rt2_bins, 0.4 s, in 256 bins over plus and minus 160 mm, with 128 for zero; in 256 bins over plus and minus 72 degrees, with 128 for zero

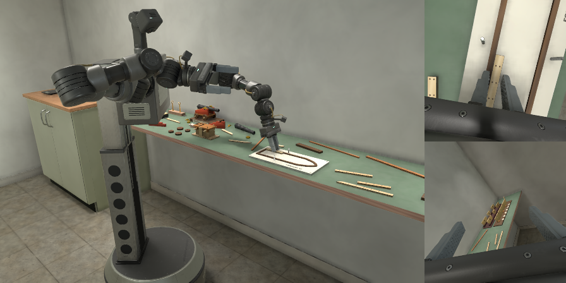R 450 -514 467, 97 -22 -8, -24 -90 -37, 110. L 668 4 31, 25 -22 -94, -66 -75 0, 21. Base. Camera 438 -1591 651, -5 94 -34, 100 4 -4

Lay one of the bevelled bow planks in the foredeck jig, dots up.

0 128 128 128 128 128 128 0 128 128 138 128 128 128 191 128 128 128
